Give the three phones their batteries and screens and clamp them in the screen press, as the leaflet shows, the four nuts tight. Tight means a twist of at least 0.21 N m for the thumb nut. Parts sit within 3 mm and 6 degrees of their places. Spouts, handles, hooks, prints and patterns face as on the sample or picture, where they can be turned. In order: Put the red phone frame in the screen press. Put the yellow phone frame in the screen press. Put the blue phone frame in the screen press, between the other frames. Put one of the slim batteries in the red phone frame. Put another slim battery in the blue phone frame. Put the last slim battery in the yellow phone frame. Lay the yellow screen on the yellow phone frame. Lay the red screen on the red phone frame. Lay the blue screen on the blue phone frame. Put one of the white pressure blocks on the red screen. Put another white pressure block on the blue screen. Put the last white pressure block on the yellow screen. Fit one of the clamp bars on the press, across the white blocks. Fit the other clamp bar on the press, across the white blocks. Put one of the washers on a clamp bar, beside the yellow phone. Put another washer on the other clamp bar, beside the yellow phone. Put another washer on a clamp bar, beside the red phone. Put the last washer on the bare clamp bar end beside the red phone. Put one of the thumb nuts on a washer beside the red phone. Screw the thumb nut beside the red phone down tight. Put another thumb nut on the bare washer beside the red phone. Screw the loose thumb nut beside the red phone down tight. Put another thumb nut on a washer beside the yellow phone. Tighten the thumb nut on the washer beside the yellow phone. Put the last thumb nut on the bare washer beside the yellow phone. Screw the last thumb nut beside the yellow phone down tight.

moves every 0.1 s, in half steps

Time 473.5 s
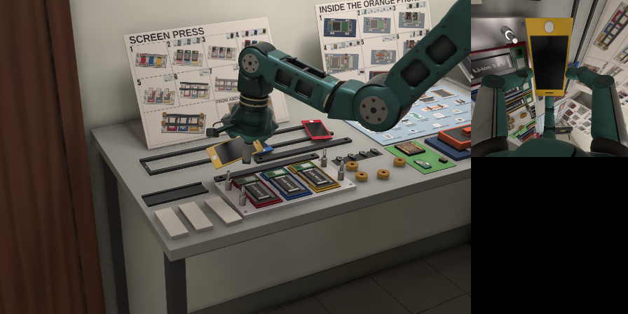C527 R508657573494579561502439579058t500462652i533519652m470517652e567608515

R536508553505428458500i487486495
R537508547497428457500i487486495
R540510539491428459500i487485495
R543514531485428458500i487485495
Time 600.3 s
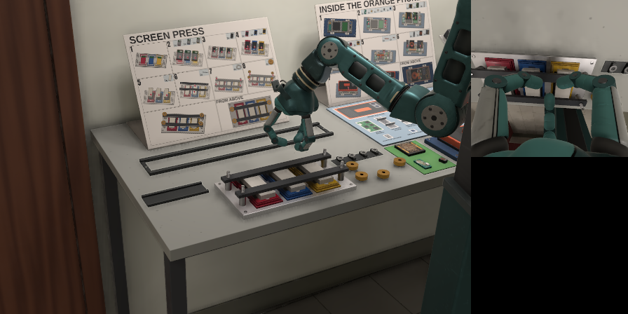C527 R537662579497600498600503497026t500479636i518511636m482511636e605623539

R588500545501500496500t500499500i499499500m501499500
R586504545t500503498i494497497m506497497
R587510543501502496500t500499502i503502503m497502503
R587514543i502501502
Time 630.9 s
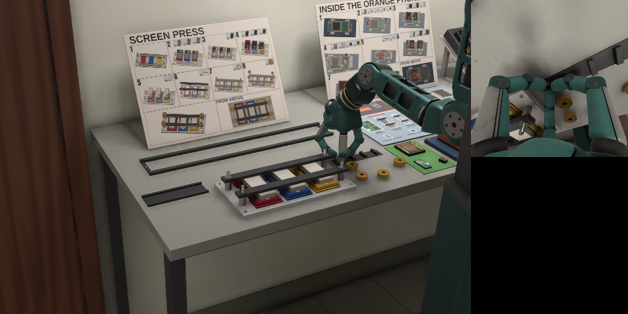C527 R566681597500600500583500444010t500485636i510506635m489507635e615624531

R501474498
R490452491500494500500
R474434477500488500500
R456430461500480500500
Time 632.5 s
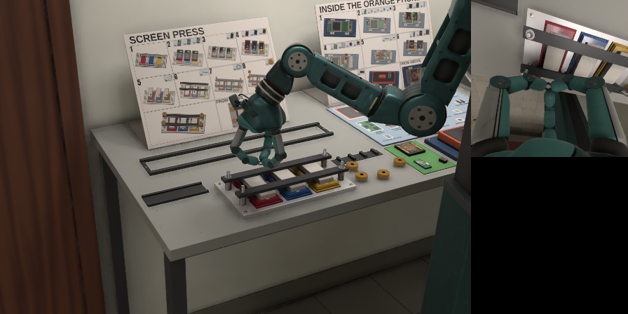C527 R512659547501600500598499520010t500485636i510506636m489507635e592621537

R438530444499482502500
R459534464499488502500
R480528483t500503498i497500498m504498497
R496518494i497500498
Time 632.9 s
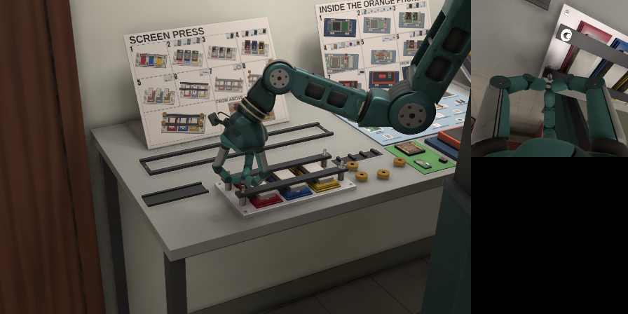C527 R505665540501600500596499527010t500485636i510506636m489507635e586619536

R500508500i497500498
Ri497500498
Ri497500498
Ri497500498
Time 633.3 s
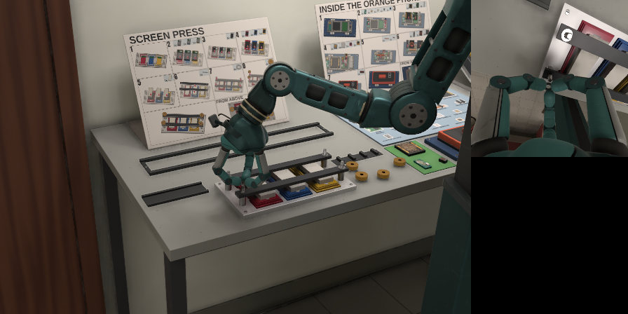C527 R505666540500600500596500527010t500485636i510506636m489507635e586619535

Ri497500498
Ri497500499
Ri497500499
Ri497500499m504498497
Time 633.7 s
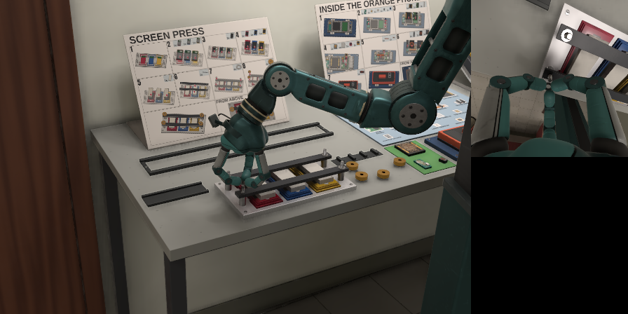C527 R505666540500600500596500527010t500485636i510506636m489507635e586619536

R499502502i497500498m504498497
R498506508i497500498m504498497
R497510510i497500498m504498497
R498510506i497500499m504498497
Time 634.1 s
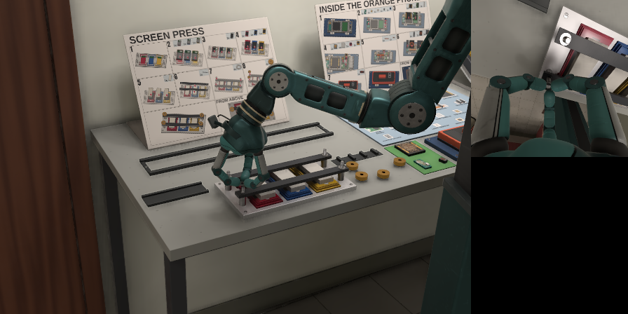C527 R505667542500600500596500527010t500485636i510506636m489507635e586619536

R499510502i497500499m504498497
R500508500i497500499
R500512500i497500498
R501516498i497500498
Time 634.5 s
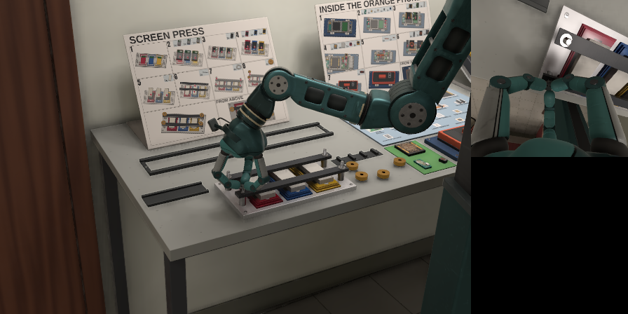C527 R505669542500600500596500527010t500485636i510506636m489507635e586619536

R500520500i497500498
R500516500i497500498
R500510500i497500499m504499498
Ri497500499m504498498
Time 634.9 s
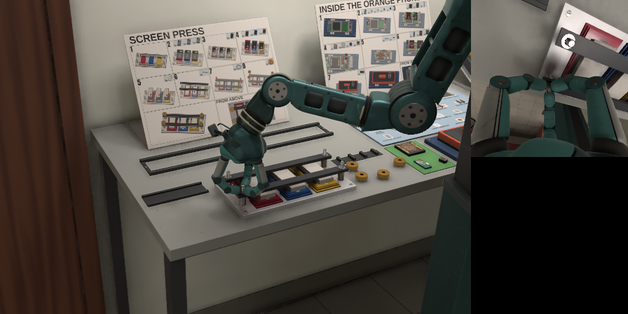C527 R505672542500600500596500527010t500485636i510506636m489507635e587619536

Ri497500499m504499498
R500502500i496500498m505498497
Ri496500498m505498497
Rt500501499i498500499m502499498
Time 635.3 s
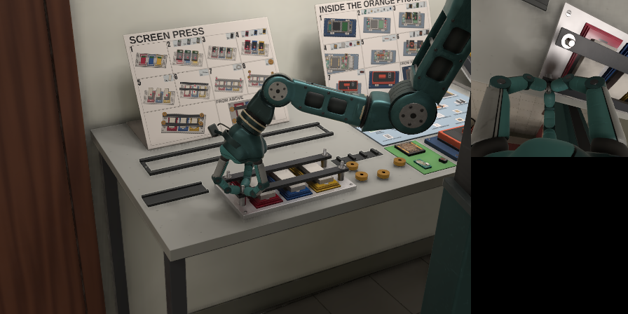C527 R505672542500600500596500527010t500485636i510506636m489507635e587619536

Rt500500501i500500501m501500500
Rt500499500i501501500m499501500
Rt500498500i502501500m498501500
Rt500497500i503502500m497502500
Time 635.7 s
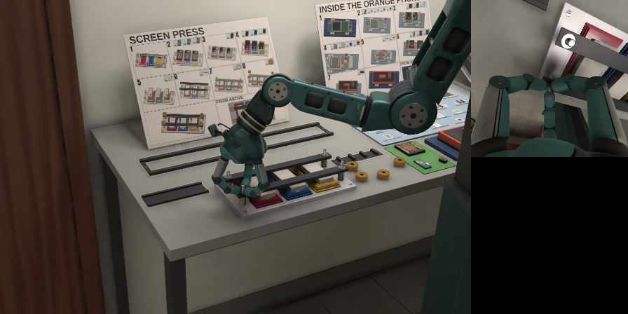C527 R505672541500600500596500527012t500485636i511506636m488507635e587619536

Rt500496500i504502500m497502500
Rt500495501i504503501
Rt500495501i504502501
Ri503502501
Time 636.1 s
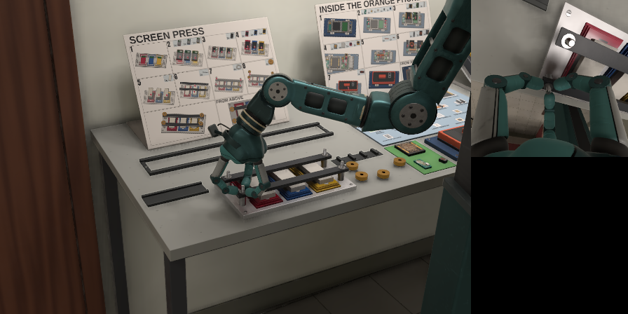C527 R505672542500600500596500527020t500480636i515509636m485509635e587619536

hold
R500500500
hold
R502490501
R506472500i499500500
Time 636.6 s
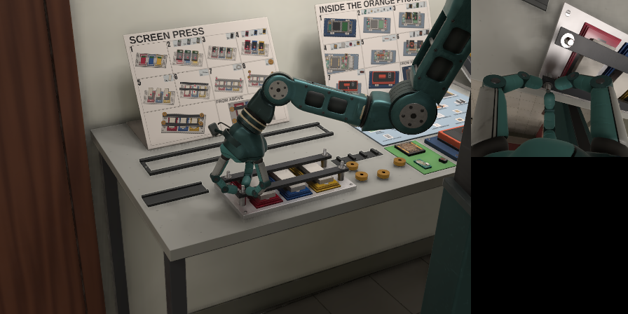C527 R505671542500600500596500527022t500478636i516509636m485509635e587619536

R522454497t500502500i501500500m499500500
R548444495m499501501
R571440494
R587440492
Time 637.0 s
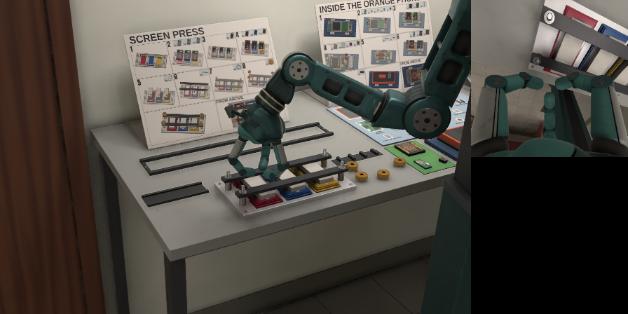C527 R516659540499600500596500527022t500480636i517510636m484509636e594621535

R588446493
R580452494
R558464496
R535476497
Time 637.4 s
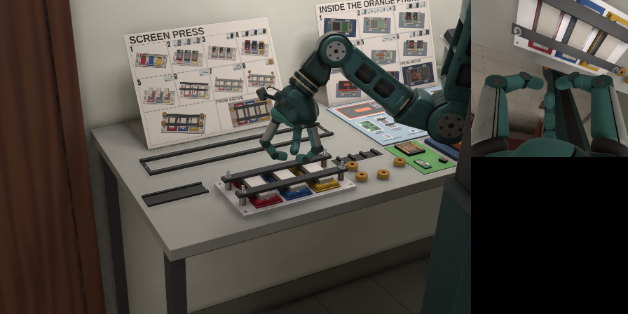C527 R531650539499600500596501527022t500480636i517510636m484509636e605623533

R518488497
hold
hold
hold
R500496500
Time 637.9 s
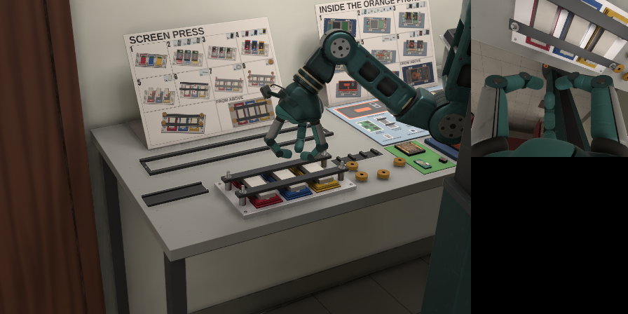C527 R532649539500600500596500527022t500480636i517510636m484509636e606623533

R500484500e498484499
R498472499e500472500
R498472499e502470501
R500486500e502484501
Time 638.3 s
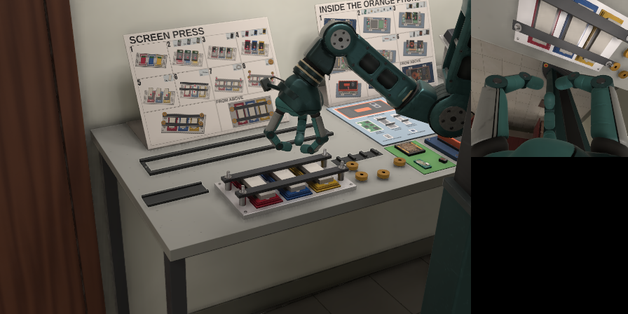C527 R532644539500600500596500527022t500480636i517510636m484509636e605619533

hold
hold
hold
hold
B501500496
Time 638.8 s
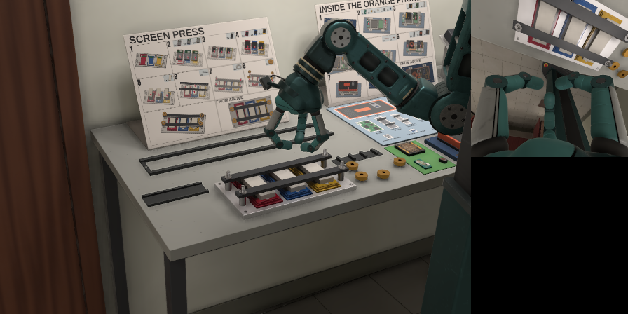C527 R532644539500600500596500527022t500480636i517510636m484509636e606618533

B505500484
B510500466
B515499451
B516499447
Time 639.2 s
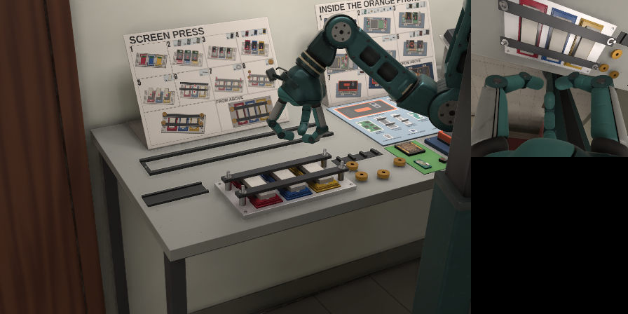C527 R535644552500600500599500516022t500480636i517510636m484509636e607618538

B514499455
B509500473
hold
hold
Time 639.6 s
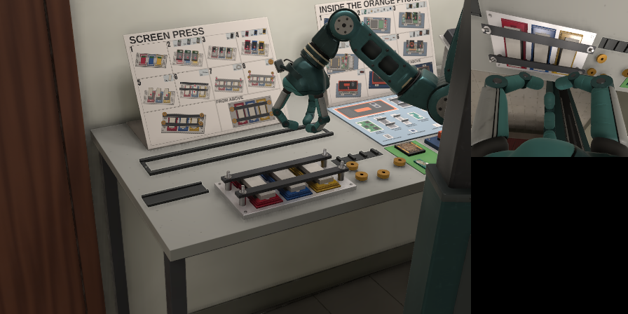C527 R538644562500600500600500509022t500480636i517510636m484509636e609618543

hold
hold
hold
hold
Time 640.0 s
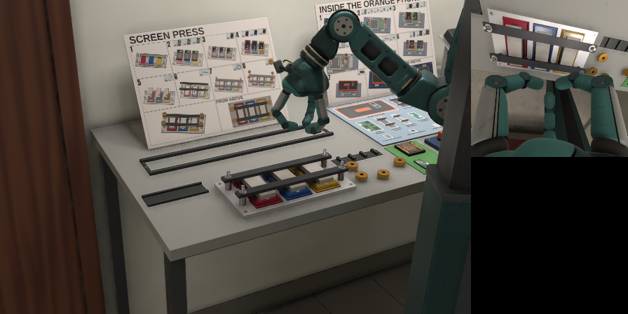C527 R537644561500600500600500510022t500480636i517510636m484509636e609618543

hold
hold
hold
hold
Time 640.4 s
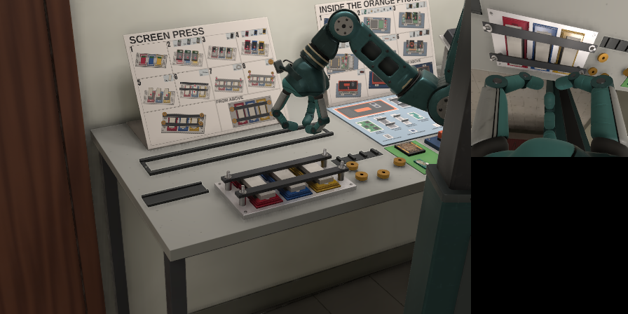C527 R537644561500600500600500510022t500480636i517510636m484509636e609618543

hold
Rt500494506i505503506m494504506
Rt500480514i522512516m478513516
Rt500452518i537521518m462522518
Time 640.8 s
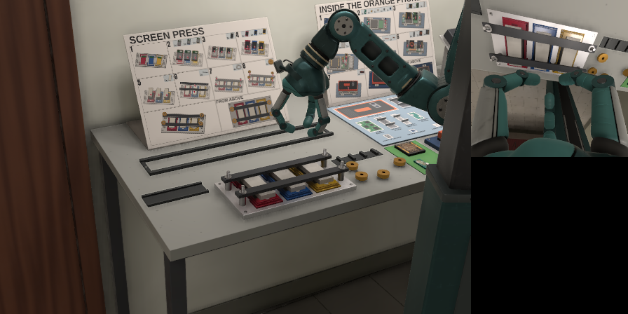C527 R537644561500600500600500510047t500469646i528516647m472516647e609618543

Rt500445511i546526511m454526511
Rt500457502i538522501m462522501
Rt500477497
hold
